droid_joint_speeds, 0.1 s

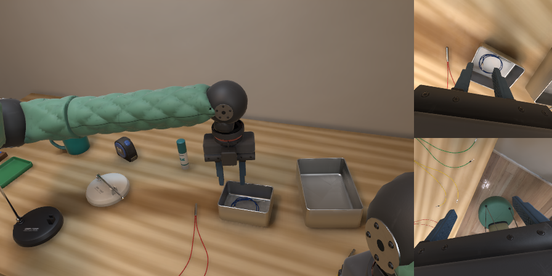R joints 70 26 -81 112 73 -96 84, 640 52 217, 0 0 -100, 0 -100 0, 110. L joints 10 58 -17 108 59 -95 95, 633 523 87, -1 0 -100, 94 -34 -1, 38. Torso joints 786. Camera 466 -58 626, 17 81 -56, 96 -27 -11

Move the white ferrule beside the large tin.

[0.00, 0.00, 0.00, 0.01, 0.00, 0.00, 0.01, 0.00, 0.03, -0.12, -0.01, -0.09, -0.08, 0.05, 0.18, 0.65, 0.001]
